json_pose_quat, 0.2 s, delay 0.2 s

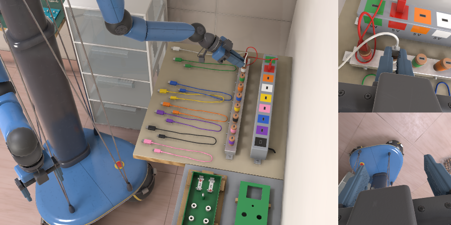R 441 -261 221, 0 0 -100, 0 -100 0, 94. L 342 641 77, 63 52 -58, 64 -77 0, 11. Base. Camera 1222 -356 1387, -51 37 -78, 62 79 -3
{"right": {"position": [0.441, -0.261, 0.221], "rotation": [0.000, 1.000, 0.000, 0.002], "gripper": 0.094}, "left": {"position": [0.342, 0.641, 0.077], "rotation": [0.157, -0.835, -0.300, -0.433], "gripper": 0.011}, "base": [0.000, 0.000, 0.000]}

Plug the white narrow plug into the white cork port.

{"left": {"position": [0.341, 0.640, 0.078], "rotation": [0.157, -0.835, -0.300, -0.434], "gripper": 0.029}}
